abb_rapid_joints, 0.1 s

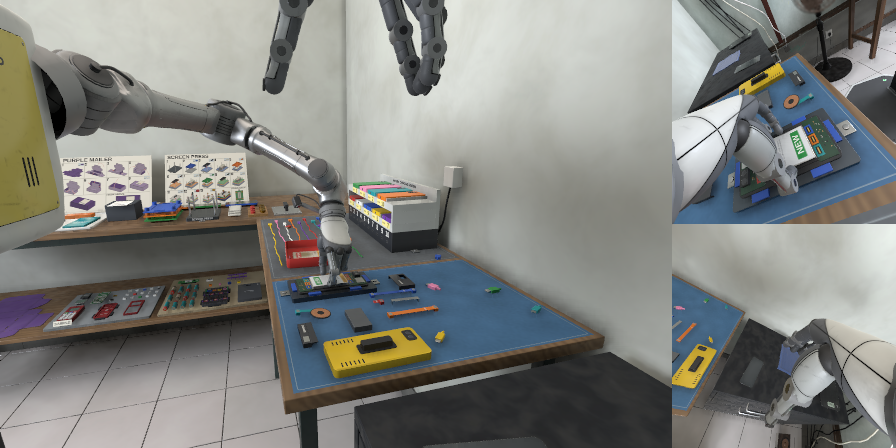R joints 95 53 -54 116 -104 102 -101, 514 -68 409, 0 0 -100, 100 0 0, 104, tips 9 -10 133, 25 112 135, 7 113 135, -11 113 131. L joints 41 81 -63 106 116 -49 -55, 494 385 27, -15 0 -99, -27 96 4, 36, tips 13 -14 127, 17 -84 125, 7 -49 68, -11 -46 60. Torso joints 740. Base. Camera 491 -381 364, 4 97 -25, 100 -4 -2
T_ROB_R: MoveAbsJ [94.7,52.6,-53.5,115.7,-104.2,101.5,-100.6], vmax, fine, tool0;
T_ROB_R: g_MoveTo 103.7;
T_ROB_R: Set_thumb [8.8,-10.0,133.1];
T_ROB_R: Set_index [24.9,112.2,134.9];
T_ROB_R: Set_middle [6.5,112.7,135.3];
T_ROB_R: Set_ring [-11.4,113.1,131.4];
T_ROB_L: MoveAbsJ [40.9,80.7,-62.8,106.1,115.6,-49.3,-55.4], vmax, fine, tool0;
T_ROB_L: g_MoveTo 36.3;
T_ROB_L: Set_thumb [13.2,-13.8,127.5];
T_ROB_L: Set_index [16.7,-83.9,124.7];
T_ROB_L: Set_middle [6.8,-48.8,67.6];
T_ROB_L: Set_ring [-10.9,-46.3,60.0];
Set_torso [739.9];
Set_base [0.0,0.0,0.0];

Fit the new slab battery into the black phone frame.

T_ROB_L: MoveAbsJ [40.9,80.7,-62.8,106.0,115.6,-49.3,-55.4], vmax, fine, tool0;
T_ROB_L: g_MoveTo 40.2;
T_ROB_L: Set_thumb [12.6,-11.4,129.9];
T_ROB_L: Set_index [15.8,-88.5,129.7];
T_ROB_L: Set_middle [6.8,-47.8,73.5];
T_ROB_L: Set_ring [-10.9,-43.3,67.0];
Set_base [-0.2,0.2,0.0];
